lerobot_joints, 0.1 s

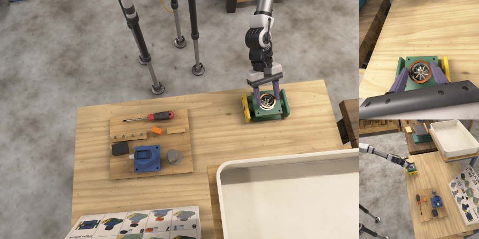R joints -69 106 114 113 129 30 -64, 820 125 77, 69 -9 -72, -14 -99 -1, 56. Torso joints 659. Base. Camera 1072 -254 995, -34 6 -94, 43 90 -9
{"j1.pos": -69.3, "j2.pos": 105.8, "j3.pos": 114.3, "j4.pos": 112.9, "j5.pos": 129.3, "j6.pos": 30.2, "j7.pos": -64.2, "grip.pos": 51, "t1.pos": 658.8, "forward.pos": 0.0, "left.pos": 0.0, "turn_left.pos": 0.0}

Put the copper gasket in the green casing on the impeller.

{"j1.pos": -69.3, "j2.pos": 104.8, "j3.pos": 114.4, "j4.pos": 112.7, "j5.pos": 130.4, "j6.pos": 30.6, "j7.pos": -64.4, "grip.pos": 42, "t1.pos": 658.9, "forward.pos": 0.0, "left.pos": 0.0, "turn_left.pos": 0.0}
